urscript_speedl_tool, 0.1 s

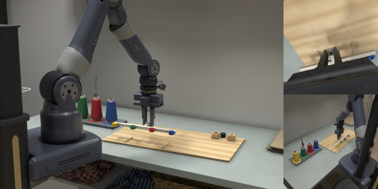R 28 465 1587, 0 100 0, 90 0 -43, 20. Camera 544, 0 21 98, 100 0 0

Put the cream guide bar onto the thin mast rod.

speedl(in_tool([0.075, -0.152, -0.145, 0.00, 0.00, 0.00]), a=5)
rq_move(255)
